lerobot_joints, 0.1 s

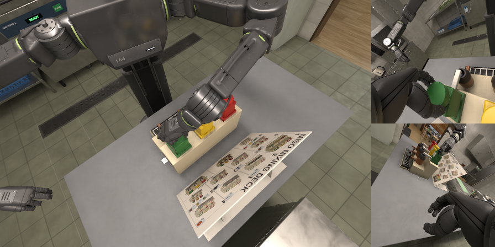R joints 81 83 -89 82 127 -72 -79, 448 -450 201, 0 0 -100, 34 94 0, 22, tips 13 22 104, 20 57 105, 6 56 105, -9 34 55, -18 33 50. L joints 99 31 -103 96 126 -57 -56, 461 9 242, 1 1 -100, 32 95 2, 46, tips 12 -11 104, 20 -69 105, 5 -69 105, -8 -34 49, -18 -33 44. Torso joints 749. Base. Camera 705 -5 750, -47 10 -88, 39 91 -10
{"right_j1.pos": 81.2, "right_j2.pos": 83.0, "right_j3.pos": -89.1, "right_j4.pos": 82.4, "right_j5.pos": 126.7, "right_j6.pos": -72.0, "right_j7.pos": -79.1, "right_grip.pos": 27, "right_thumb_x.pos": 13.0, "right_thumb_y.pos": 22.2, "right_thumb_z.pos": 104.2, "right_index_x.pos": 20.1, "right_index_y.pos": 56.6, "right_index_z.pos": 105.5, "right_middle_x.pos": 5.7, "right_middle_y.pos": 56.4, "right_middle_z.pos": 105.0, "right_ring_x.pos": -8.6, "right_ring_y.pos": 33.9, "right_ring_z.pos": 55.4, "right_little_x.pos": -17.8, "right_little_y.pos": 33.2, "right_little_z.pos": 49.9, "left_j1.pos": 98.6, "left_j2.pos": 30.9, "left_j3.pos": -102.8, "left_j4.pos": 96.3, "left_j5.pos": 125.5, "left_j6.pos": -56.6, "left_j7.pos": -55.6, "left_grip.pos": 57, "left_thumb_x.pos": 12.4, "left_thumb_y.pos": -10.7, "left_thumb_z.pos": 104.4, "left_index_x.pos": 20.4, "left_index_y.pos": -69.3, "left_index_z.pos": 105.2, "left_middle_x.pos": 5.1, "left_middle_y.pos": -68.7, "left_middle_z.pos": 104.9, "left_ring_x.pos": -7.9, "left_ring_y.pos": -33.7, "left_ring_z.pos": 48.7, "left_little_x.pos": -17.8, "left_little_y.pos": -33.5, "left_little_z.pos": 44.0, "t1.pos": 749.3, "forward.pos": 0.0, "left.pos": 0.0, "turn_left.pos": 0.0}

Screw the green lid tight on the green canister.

{"right_j1.pos": 81.2, "right_j2.pos": 83.1, "right_j3.pos": -89.1, "right_j4.pos": 82.6, "right_j5.pos": 126.7, "right_j6.pos": -71.9, "right_j7.pos": -79.1, "right_grip.pos": 27, "right_thumb_x.pos": 12.9, "right_thumb_y.pos": 22.3, "right_thumb_z.pos": 104.2, "right_index_x.pos": 20.0, "right_index_y.pos": 57.3, "right_index_z.pos": 105.5, "right_middle_x.pos": 5.7, "right_middle_y.pos": 56.3, "right_middle_z.pos": 105.0, "right_ring_x.pos": -8.7, "right_ring_y.pos": 34.0, "right_ring_z.pos": 55.0, "right_little_x.pos": -18.3, "right_little_y.pos": 33.2, "right_little_z.pos": 49.4, "left_j1.pos": 95.1, "left_j2.pos": 23.9, "left_j3.pos": -99.1, "left_j4.pos": 84.3, "left_j5.pos": 132.0, "left_j6.pos": -75.3, "left_j7.pos": -81.3, "left_grip.pos": 38, "left_thumb_x.pos": 13.8, "left_thumb_y.pos": -34.5, "left_thumb_z.pos": 99.2, "left_index_x.pos": 19.0, "left_index_y.pos": -54.8, "left_index_z.pos": 103.3, "left_middle_x.pos": 5.1, "left_middle_y.pos": -55.2, "left_middle_z.pos": 102.0, "left_ring_x.pos": -8.0, "left_ring_y.pos": -34.3, "left_ring_z.pos": 48.1, "left_little_x.pos": -17.6, "left_little_y.pos": -33.6, "left_little_z.pos": 43.8, "t1.pos": 749.8, "forward.pos": 0.0, "left.pos": 0.1, "turn_left.pos": 0.0}
